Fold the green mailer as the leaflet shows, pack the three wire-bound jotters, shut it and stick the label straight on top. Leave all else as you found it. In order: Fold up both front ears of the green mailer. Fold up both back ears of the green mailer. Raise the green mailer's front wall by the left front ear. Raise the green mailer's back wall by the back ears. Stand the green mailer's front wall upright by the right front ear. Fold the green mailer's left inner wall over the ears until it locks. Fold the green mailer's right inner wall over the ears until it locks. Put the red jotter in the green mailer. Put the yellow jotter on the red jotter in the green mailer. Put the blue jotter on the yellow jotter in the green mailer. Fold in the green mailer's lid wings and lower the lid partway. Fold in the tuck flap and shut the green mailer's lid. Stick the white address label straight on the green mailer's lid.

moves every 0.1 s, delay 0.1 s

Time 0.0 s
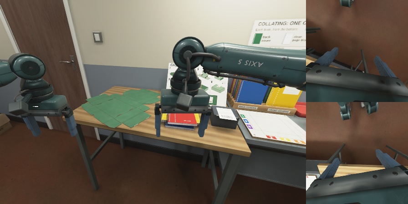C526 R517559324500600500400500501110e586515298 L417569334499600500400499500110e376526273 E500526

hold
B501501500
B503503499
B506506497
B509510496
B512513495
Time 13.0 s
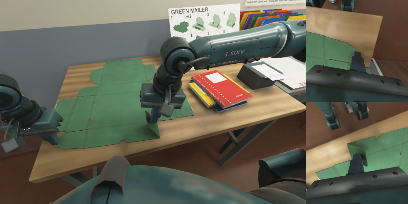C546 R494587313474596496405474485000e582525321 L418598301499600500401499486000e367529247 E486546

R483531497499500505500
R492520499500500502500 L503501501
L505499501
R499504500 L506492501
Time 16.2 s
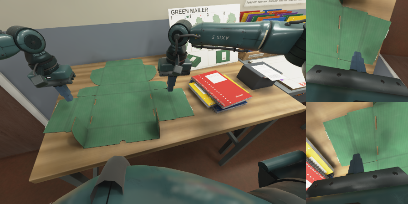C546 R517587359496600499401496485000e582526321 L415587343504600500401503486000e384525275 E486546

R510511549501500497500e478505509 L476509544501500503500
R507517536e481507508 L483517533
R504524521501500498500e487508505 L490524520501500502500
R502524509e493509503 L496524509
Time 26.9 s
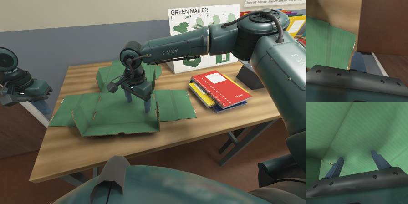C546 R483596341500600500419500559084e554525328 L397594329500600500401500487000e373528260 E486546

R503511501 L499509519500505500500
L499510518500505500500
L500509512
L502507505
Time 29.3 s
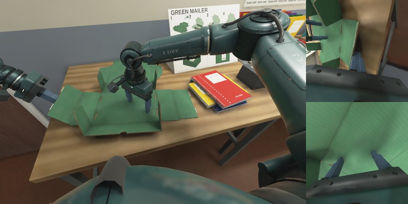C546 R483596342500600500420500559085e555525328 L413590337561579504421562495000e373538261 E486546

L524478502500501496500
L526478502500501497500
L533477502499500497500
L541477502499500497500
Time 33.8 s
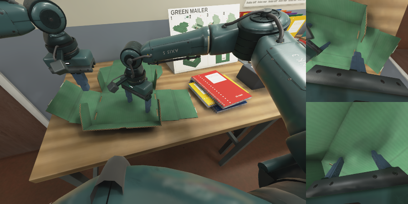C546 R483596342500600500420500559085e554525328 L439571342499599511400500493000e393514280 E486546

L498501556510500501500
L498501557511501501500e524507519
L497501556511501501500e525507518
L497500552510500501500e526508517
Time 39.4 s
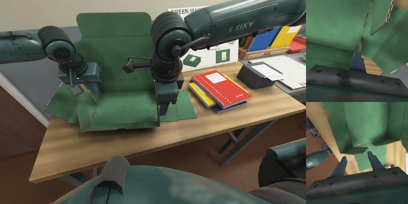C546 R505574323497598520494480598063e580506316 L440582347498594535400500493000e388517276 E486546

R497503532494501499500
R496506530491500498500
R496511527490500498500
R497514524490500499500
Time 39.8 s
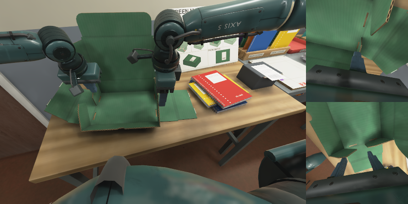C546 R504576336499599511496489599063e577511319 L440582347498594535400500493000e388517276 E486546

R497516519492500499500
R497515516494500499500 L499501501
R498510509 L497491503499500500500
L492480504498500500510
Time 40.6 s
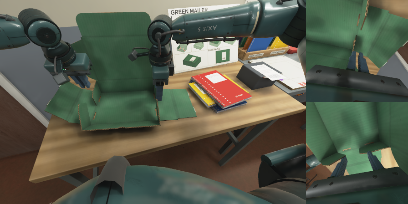C546 R503581344500600501496499600062e574515322 L431574343501597522400503492016e383516271 E486546

L461496476485499494500e485504483
L459498479488499492514e483508480
L456501486493499489500e481513477
L455505492498500486511e481516476
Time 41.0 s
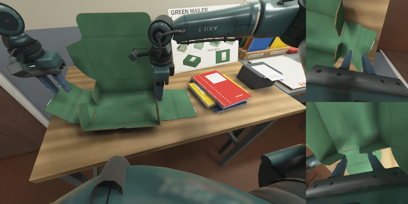C546 R503581344499600501496499600062e574515322 L414573333511599503401511489038e376519262 E486546

L461512496501500485500
L468517498502500485500
L478521499502500485500
L487521500501500486500
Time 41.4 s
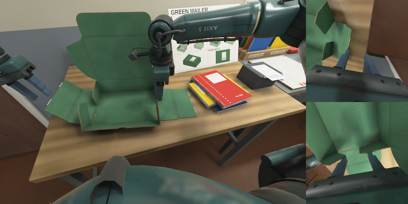C546 R503581344499600501496499600062e574515322 L399578331532595504406533490046e370527254 E486546

L495514501501500492500
hold
L500500501500500500500
hold
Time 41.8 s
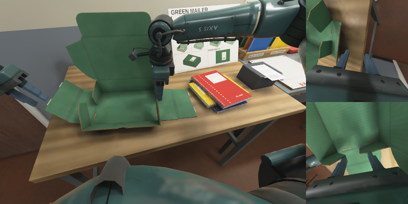C546 R503581344499600501496499600062e574515322 L397582331542591505410542490046e369530254 E486546

hold
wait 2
L501500500
hold
hold
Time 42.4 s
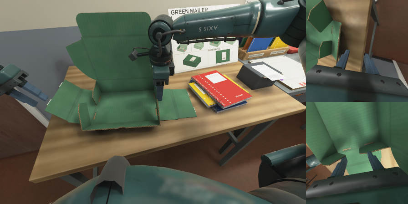C546 R503581344499600501496499600062e574515322 L397582331542591505410542490046e369530254 E486546

hold
L505490506499501506491
L511480512499503512477
L522477514499503516500
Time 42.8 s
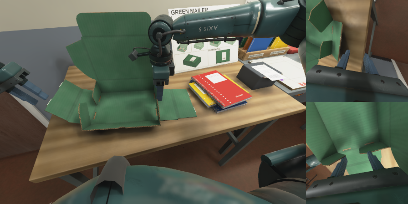C546 R503581344500600501496499600062e574515322 L399578333534594504407535491033e371527257 E486546

L530482511498502517476e517477523
L540488508498501516500e520476524
L546493507500500515491
L546500511505499512500
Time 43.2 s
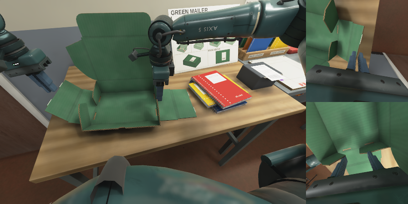C546 R503581344499600501496499600062e574515322 L414572337512599502401512493003e379518267 E486546

L543503517511499509495
L539506522515500507500
L536507523517500505500e513494512
L531511521516499504500
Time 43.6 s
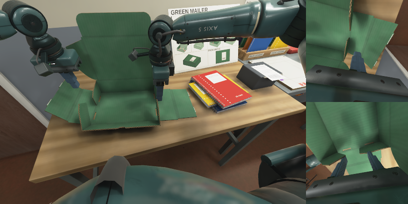C546 R503581344500600501496499600062e574515322 L431574345501598521400502493000e386515274 E486546

L526513518514499503500
L516517511509500502500
L506520505
L500514501
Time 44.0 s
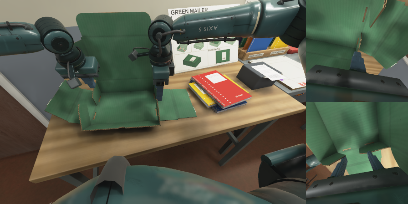C546 R503581344499600501496499600062e574515322 L439580350497594534400500493000e389516277 E486546

L499506501
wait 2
L499505500
R501503500 L499506500
R501489500e499493498
R501473497e501484494
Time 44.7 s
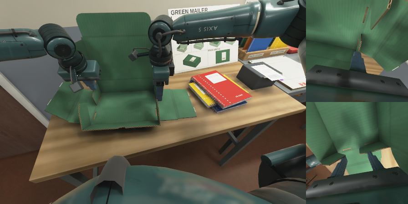C546 R503581344500600501496499600063e574514322 L439581350498594535400500493000e389517277 E486546

R499468483504501500500
R499476468509502501500
R499487459512503501500
R499495458512503501500
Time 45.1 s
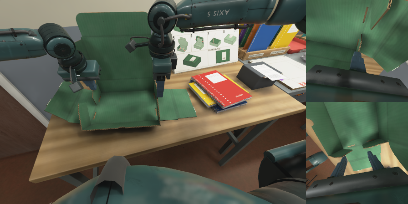C546 R503570335499600509498491600063e577506317 L438581350498594535400500493000e389517277 E486546

R498509472509502501500
R498519492505501501500
R498517513500500500500
R497508526497500500500
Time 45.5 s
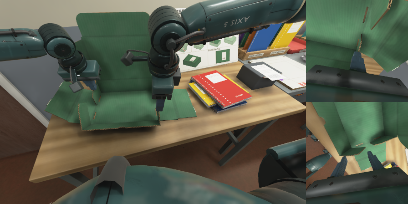C546 R502573326498598521501479598063e576505317 L438581350498594535400500493000e389517277 E486546

R497504531493500499500
R498508529490500499500
R498513526490500499500e491512508
R498515523491500499500e490512508
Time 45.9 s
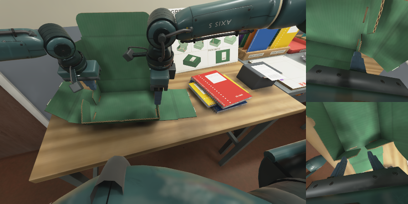C546 R501576337499600510501490600063e574510320 L439581350498594535400500493000e389517277 E486546

R498518519493500499500e491511507
R499518515495500500500
R500514508497500500500
hold
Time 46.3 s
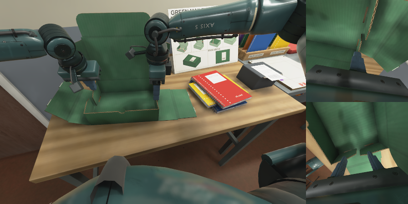C546 R501580345499600500501500600063e571514323 L438581350498594535400500493000e389517277 E486546

hold
L496492499498500500500
L490479496496500499510
L478477490490500497500e491491487
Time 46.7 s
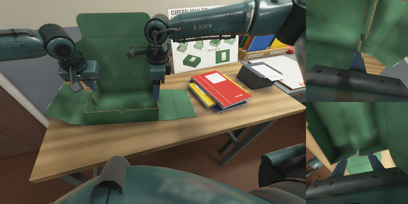C546 R501580345499600499501501600063e571514322 L438579349498594534400500493000e388516276 E486546

L467486482484501495518
L461493478481501494500
L460495477481501494514
L455498482486502491500
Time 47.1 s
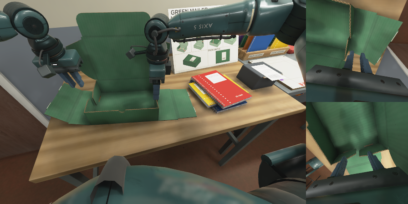C546 R501580345499600499501501600063e571514322 L424573342504599512400505493024e382516270 E486546

L451502489492501488516e481512479
L449507494497500485500e481515479
L454512497499500483505
L467521499501501482500
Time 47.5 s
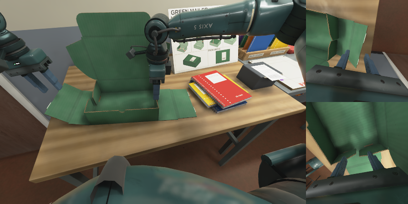C546 R501580345499600499501501600063e571514322 L404574337523597502403523493046e375523262 E486546

L483527500502500481500
L502527501502500481500
L516523502501500482504
L526514503501500484500
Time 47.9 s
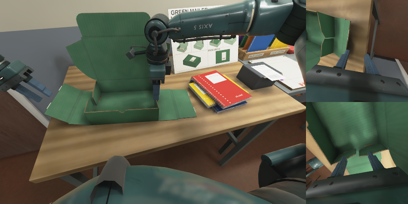C546 R501580345499600499501501600063e571514322 L399585336549587503413549494050e372533260 E486546

L530505504501500486500
L536492503500500490500e502501503
L541483503500500494500e502493503
L546485504500500496500e504493507
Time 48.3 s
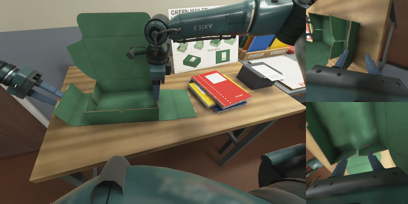C546 R501580345499600500501500600062e571514322 L412584337563577505423564495050e373534261 E486546

L550492504500500497505
L552499503499500502500
L551500503499501507500
L540501502499501513500
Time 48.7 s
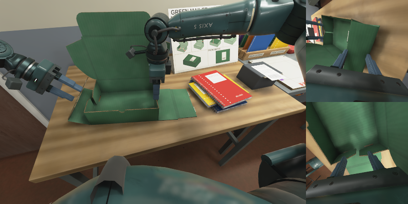C546 R501580345499600500501500600061e571514322 L432580339564577505423564494056e376532266 E486546

L530503502498501517500
L521504501498500519500e519476520
L516507500498500519500e520477519
L510510500498501517500e519482516
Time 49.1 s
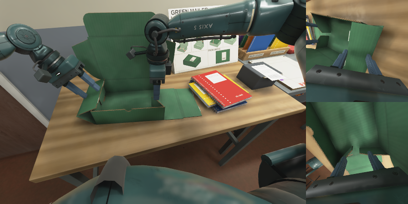C546 R501581345500600500501500600064e571514323 L442579340542591504410542494056e383523274 E486546

L506512500498501516500
L504513499498500515500
L504514499498500515495
L502523499497500515500
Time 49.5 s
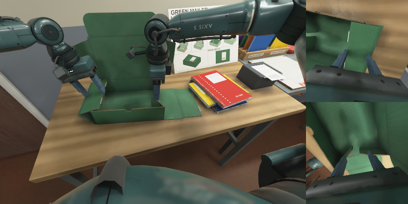C546 R501580345500600500501500600064e571514323 L444580340519598503402519493053e391516279 E486546

L499534499497500516488
L496547499497500513500
L490559499496500509475
R499503503 L499503503499500499500
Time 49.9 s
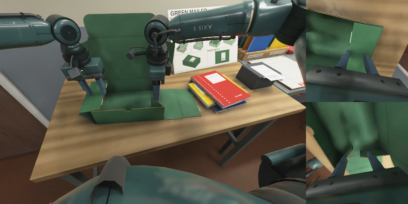C546 R500581345499600501501499600062e571514324 L445580341506600503400506493041e394514283 E486546

L497503503500500500507
R500503502
hold
hold
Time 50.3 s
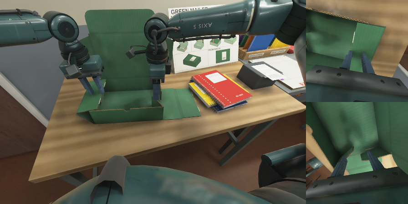C546 R501580345500600499501501600063e571514323 L445579341507600503401508493038e394514281 E486546

hold
hold
R501492502501500500506 L501506500500500501460
R504484502501500500510 L501507500500500501460
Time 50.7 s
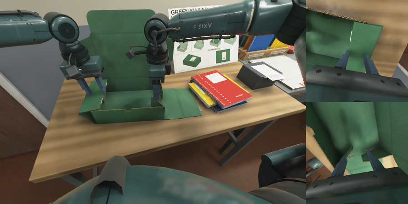C546 R501580345500600499501501600063e571514322 L445579341507600503400507493043e395514281 E486546

R510484503 L499508500499500501460
R515494504500500500496 L496508500499500501466
R512504504
R506512503500500500490
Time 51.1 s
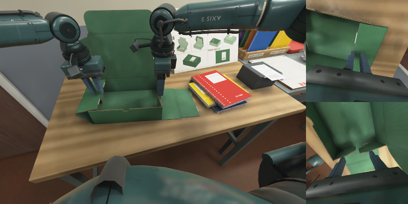C546 R506576346500600500501500600068e575513321 L446579341508600503401508494008e394514281 E486546

R501515501
R500514501
R500510500
hold
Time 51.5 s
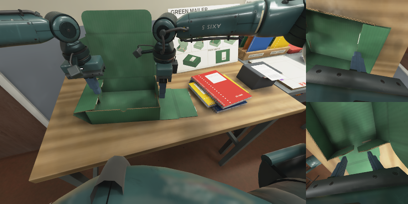C546 R506581346500600500500500600062e576515321 L446579341508600503400508494000e395514281 E486546

hold
R499500501
hold
hold
R499501502
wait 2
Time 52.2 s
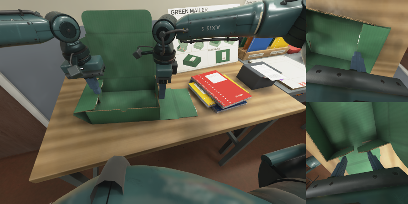C546 R506581347500600500501500600062e575515321 L446579341507600503400508494000e395514281 E486546

hold
R499491501500500500504
R497482500500500500506
R491483500
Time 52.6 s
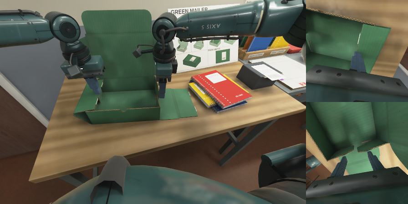C546 R506577347499600500501500600068e575514321 L446579341507600503400508494000e395514281 E486546

R486492499
R488497500
R495500500
hold
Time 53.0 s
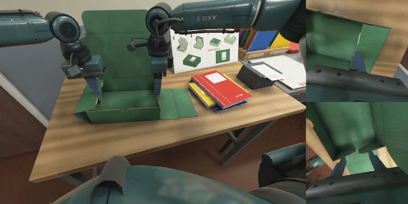C546 R502575346500600500501500600068e572513322 L446579341507600503400508494000e395514281 E486546

hold
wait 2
R500508501500502500497e500499500
R501515500500503500500
R501518500500503500495
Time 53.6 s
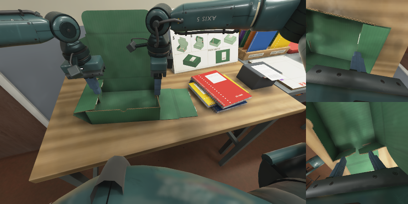C546 R502577346499600501502499600065e572513322 L446579341507600503400508494000e395514282 E486546

R501517500
R501514500499501500500
R502513501498501499500
hold
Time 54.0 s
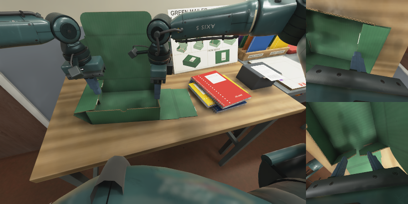C546 R502581346499600501505499600060e572514323 L446579341507600504400508494000e395514282 E486546

hold
L495493500
L492478499498499501510
R501510502 L483467500499499499509e493486488
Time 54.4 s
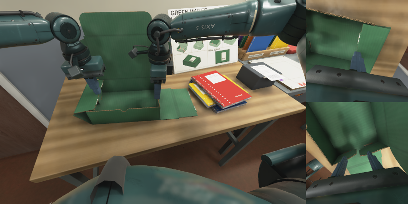C546 R502580346499600501505499600060e573514322 L445577341507600503400507493000e394513281 E486546

L472469499499500498520e487488483
L460477498499500497500e480496480
L453486497499500495529e476503478
L452498498499500491500
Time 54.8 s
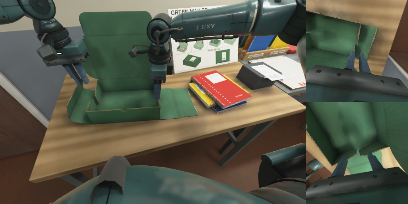C546 R502580346499600501505499600061e572514322 L432566340510599502401510493023e387510273 E486546

L453509498500500487527
L457518499501500483500
L462522499501500482521
L473527500501500483500
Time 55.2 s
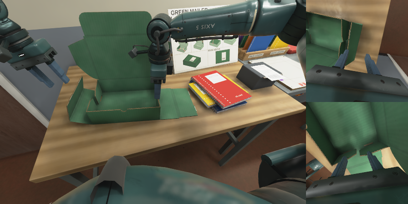C546 R502580346499600501505499600061e573514322 L413569338530595503405530493058e376521264 E486546

L484529501501500486500e490522490
L494520501501500491500e495513496
L498508501e498503497
hold
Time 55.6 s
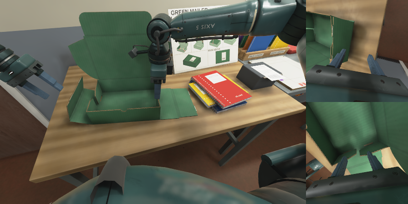C546 R502580346499600501505499600061e573514322 L408578337546589504412546494066e374527261 E486546

hold
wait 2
L500501502
hold
hold
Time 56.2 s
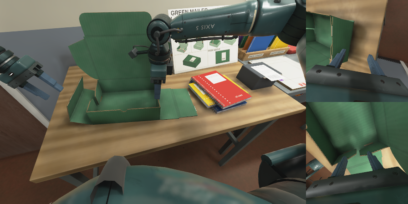C546 R502581346499600501505499600061e572514322 L407579338546589504411546494066e374527261 E486546

hold
L505496502500500495532
L510492502500500490500
L518493502501500487500
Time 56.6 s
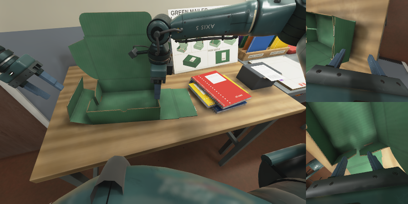C546 R502581346499600501505499600061e572514322 L409577338552585504415552494078e373528261 E486546

L525498502501499487500
L531506503500499489500
L533513503500500492500
L531518503
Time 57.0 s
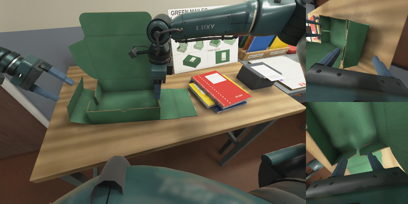C546 R502581346499600501505499600061e572514322 L421578339564576505424565494098e373532262 E486546

L526521503500500498500e504507508
L522523504e504506506
L520521503e504504506
L519506502
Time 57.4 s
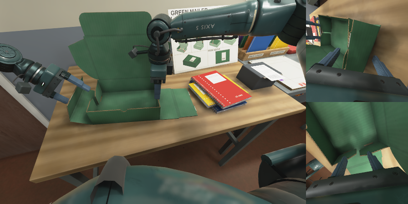C546 R502580346499600501505499600061e572514322 L431586339566575505425566494098e375534265 E486546

L518489502
L518479503
L519481503500500500493
L521486503500500503500
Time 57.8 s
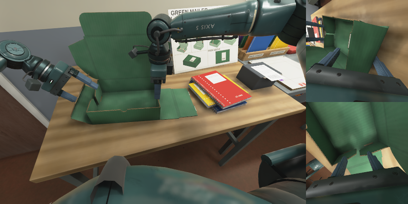C546 R502581346499600501505499600061e572514322 L439580340566575506425566494097e377532267 E486546

L521493503499500505485
L518498502499500507500
L513503502499500508500
L506504501499500506500
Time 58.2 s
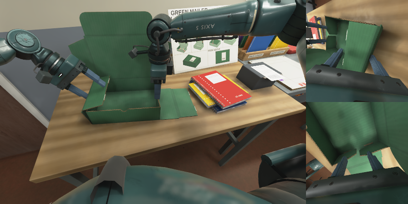C546 R502581346499600501505499600061e572514322 L446578341558581505419558493082e380527271 E486546

hold
hold
L501501501
L501501501500500500484
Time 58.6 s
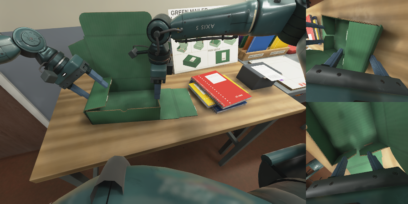C546 R502581346499600501505499600061e572514322 L446579341556583505417556493082e381527272 E486546

L500504501499500506500
L498507501499500512477e509486507
L498509501498500516500e514482511
L500509501498500517500e516482512
